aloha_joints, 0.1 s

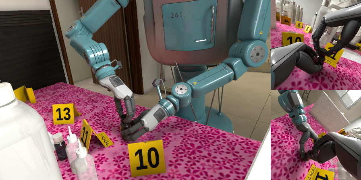R joints 49 52 -59 109 57 -45 -14, 489 -170 80, 1 -1 -100, 49 87 -1, 16, tips 13 32 123, 21 62 124, 4 64 125. L joints 31 -2 -59 66 -55 -15 138, 490 -166 29, 11 -86 -50, -99 -13 0, 27, tips 16 -26 124, 22 -68 125, 4 -68 125. Torso joints 81. Camera 948 65 363, -86 -36 -35, -35 93 -9
[0.548, -0.030, -1.022, 1.157, -0.954, -0.258, 2.415, 0.28, 0.016, -0.026, 0.124, 0.022, -0.068, 0.125, 0.004, -0.068, 0.125, 0.857, 0.901, -1.031, 1.910, 1.001, -0.787, -0.243, 0.17, 0.013, 0.032, 0.123, 0.021, 0.062, 0.124, 0.004, 0.064, 0.125, 0.081]

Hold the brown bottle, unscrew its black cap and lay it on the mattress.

[0.550, -0.029, -1.026, 1.161, -0.950, -0.261, 2.411, 0.12, 0.017, -0.053, 0.115, 0.021, -0.050, 0.119, 0.004, -0.058, 0.122, 1.077, 0.879, -1.204, 1.730, 1.489, -0.857, -0.897, 0.01, 0.017, 0.056, 0.114, 0.021, 0.046, 0.118, 0.004, 0.054, 0.121, 0.081]
